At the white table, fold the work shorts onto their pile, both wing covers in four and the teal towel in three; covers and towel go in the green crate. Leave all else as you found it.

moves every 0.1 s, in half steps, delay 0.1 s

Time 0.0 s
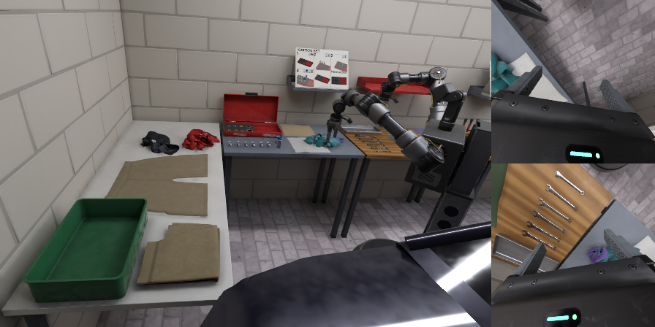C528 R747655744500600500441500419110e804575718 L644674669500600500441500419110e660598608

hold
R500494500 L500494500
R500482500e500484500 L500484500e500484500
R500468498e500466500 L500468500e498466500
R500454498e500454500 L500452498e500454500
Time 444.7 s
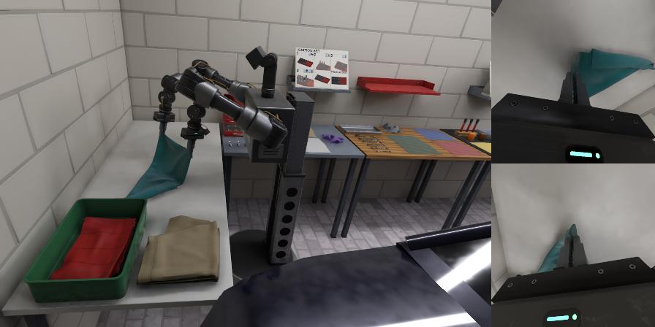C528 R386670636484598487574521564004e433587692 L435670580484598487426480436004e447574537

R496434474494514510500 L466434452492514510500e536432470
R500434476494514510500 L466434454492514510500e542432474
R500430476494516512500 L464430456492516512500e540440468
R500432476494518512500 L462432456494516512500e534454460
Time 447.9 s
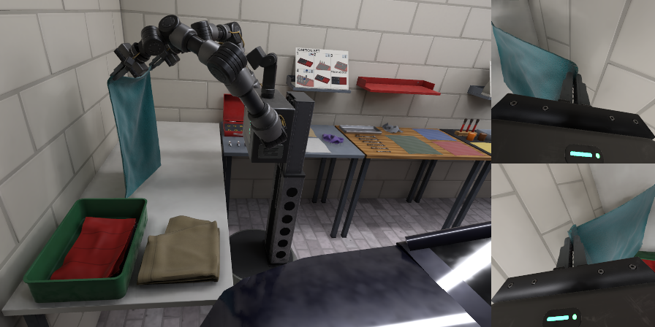C528 R391569593425564515563577488004e478531633 L378569521425565514437424513004e485543487

hold
hold
R500498502
hold
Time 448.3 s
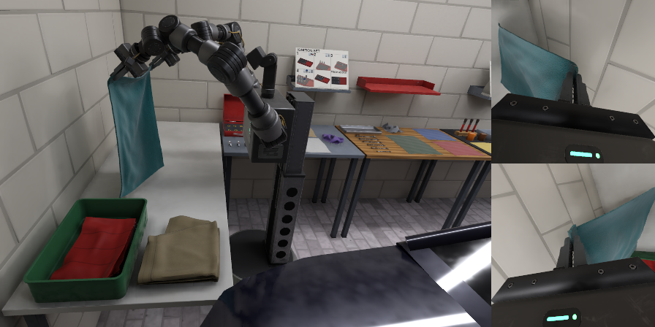C528 R391569593425564515563577488004e478531634 L378569521425565514437424513004e485543487

hold
hold
hold
hold
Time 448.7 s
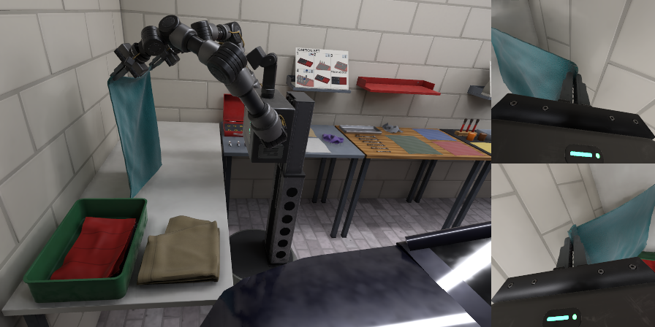C528 R391569594425564515563577488004e478531634 L378569521425565514437424513004e485543487

hold
hold
hold
hold
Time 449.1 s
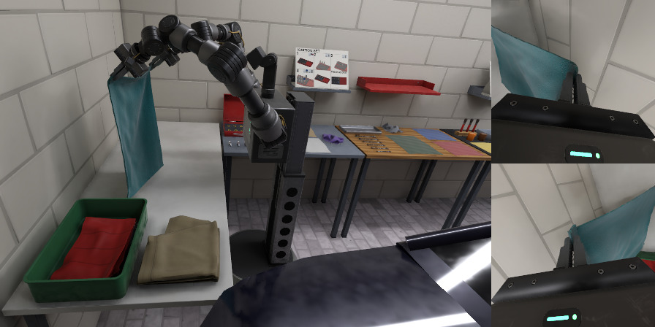C528 R391569593425564515563577488004e478531634 L378569521425565514437424513004e485543487

hold
hold
hold
hold
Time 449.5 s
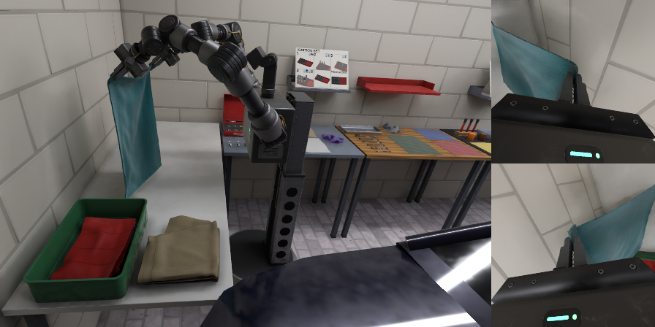C528 R391569593425564515563577488004e478531634 L378569521425565514437424513004e485543487

hold
hold
hold
hold
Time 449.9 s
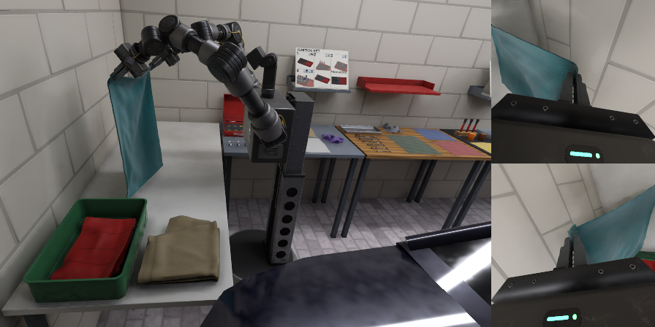C528 R391569593425564515563577488004e478531634 L378569521425565514437424513004e485543487

hold
hold
hold
hold
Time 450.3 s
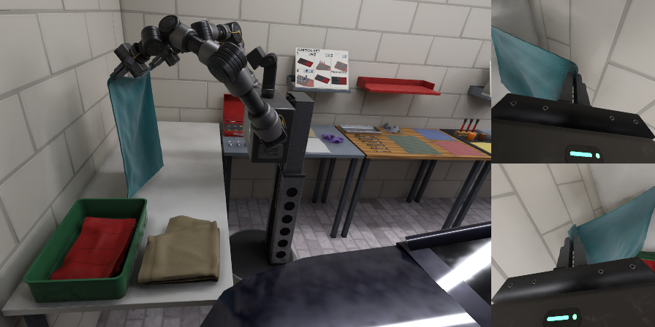C528 R391569593425564515563577488004e478531634 L378569521425565514437424513004e485543487

hold
hold
hold
hold
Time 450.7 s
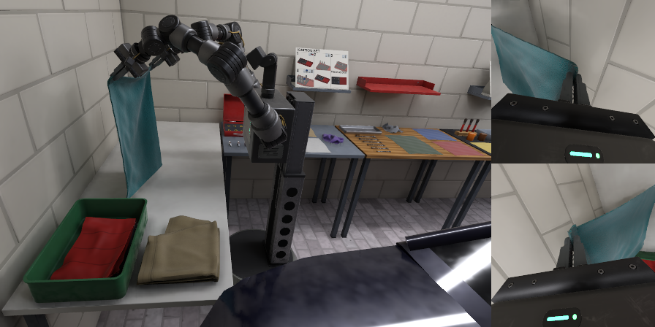C528 R391569593425564515563577488004e478531634 L378569521425565514437424513004e485543487

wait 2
R500496502 L500494500
R500486502e498484502 L500484500e500486498
R500468500e498468502 L500468502e500468498
R502454500e500456500 L502454502e500456500
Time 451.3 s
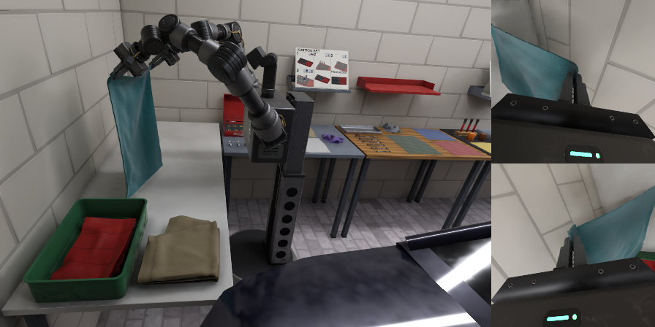C528 R391568594425564515563577488004e478530634 L377568521425565514437424512004e484542487

R502446500e504456496 L502446500e500454504
R502446500e504456498 L502446500e500456504
R500454500e500458500 L500454500e500458500
R500458500e500458500 L500458502e500458498
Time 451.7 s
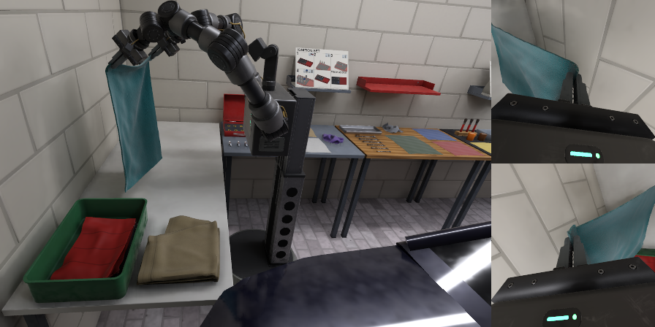C528 R391557594425564515563577488004e478520633 L378557521425565514437424513004e484532488

R498458500e500456500 L500458500e502458498
R500456500e500458500 L500456500e502458498
R502458502e500458502 L502458500e500460498
R502462502e498458504 L502462502e500460496
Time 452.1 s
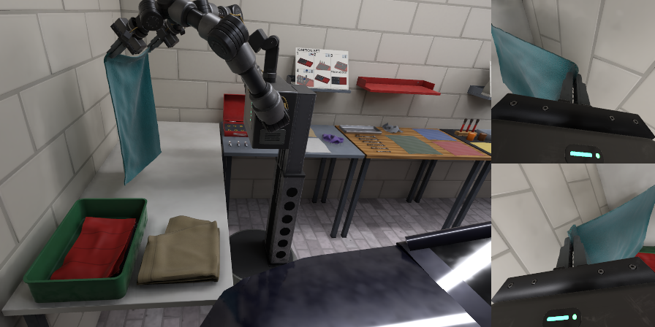C528 R391548593425564515563577488004e478512633 L377548521425565514437424513004e485523487

R500474500e496462506 L500474500e500466492
Re498480502
hold
hold
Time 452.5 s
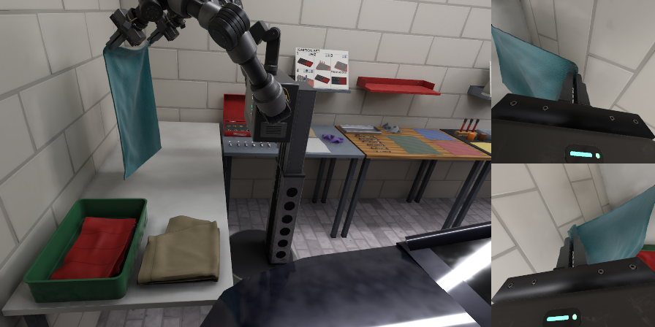C528 R391543594425564515563577488004e478504634 L378542521425565514437424513004e484516486

hold
R502498502
hold
L502498502 B500500504
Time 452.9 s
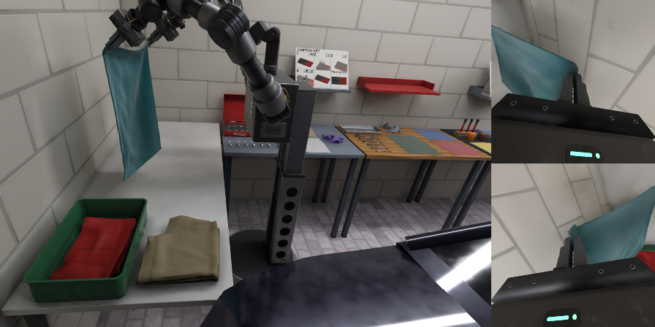C528 R391543593425564515563577488004e478504634 L377543521425565514437424513004e484517486

B501500510
B501500519
B501500529
R502498496500500500500 L502498494 B502500538
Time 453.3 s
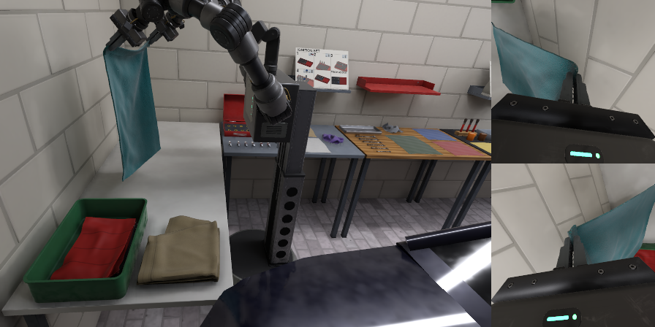C528 R391543590424564513563577489004e476504632 L379543517425565512436424511004e487517485

R504498494 L504498494502500502500 B503500545
B503500552
B503500559
L502498500 B503500566
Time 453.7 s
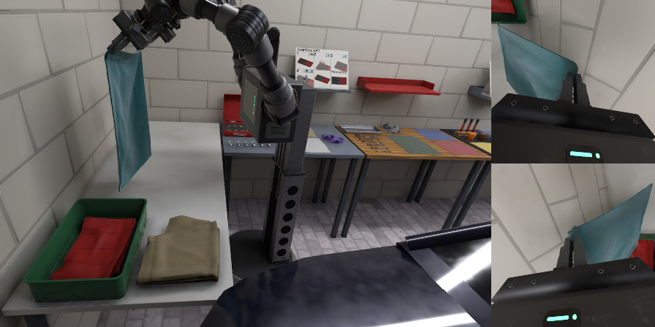C528 R392543570424565503565576498004e471505623 L389543496423564502436423502004e501517478

B504500570
R504498498 L504498498500498500500 B504500575
B504500579
B504500583
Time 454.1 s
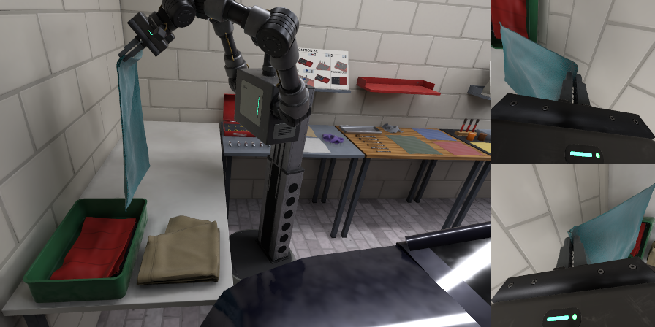C528 R398543539425564488564576510004e465505608 L411543467425564487437423489004e523517472

R502498500502498500500 B505500584
B505500585
L502498500 B504500585
B504500583
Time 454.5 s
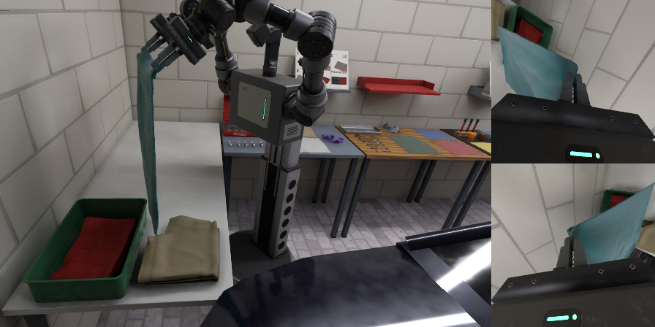C528 R414543505430565469559576527004e462505588 L444543438430564468441424474004e552517471

B504500581
B505500579
B504500574
B504500570
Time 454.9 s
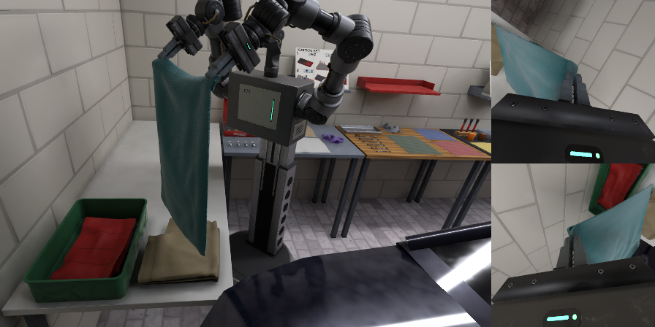C528 R437543477439565454551576540004e463505569 L482543419440564453449423461004e579517477

B503500565
R498498504 L498498504 B503500558
B503500551
B503500543
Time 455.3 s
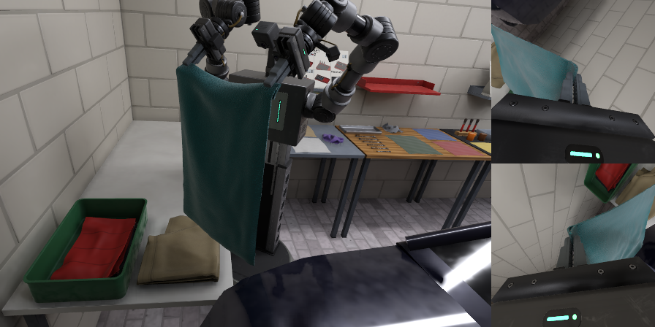C528 R459543459449565443542576549004e468505554 L515543411450564442458423452004e599517486

B502500534
L496500500 B502500526
R496500502 B501500518
L494498502 B501500509
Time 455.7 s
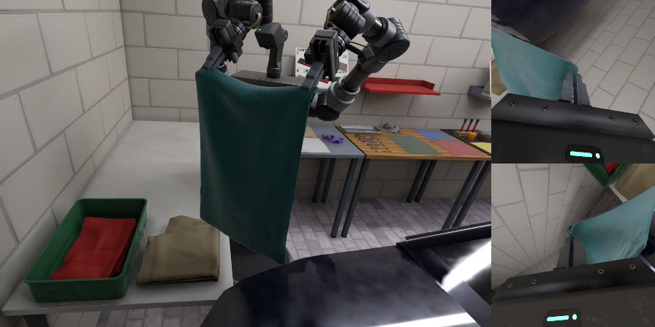C528 R473543451456565438537576553004e472505546 L534543409457564437463423447004e609517492

L496498502 B505500502
B516500499
R496502498500500500500 B531500499
R494506488 B544500500
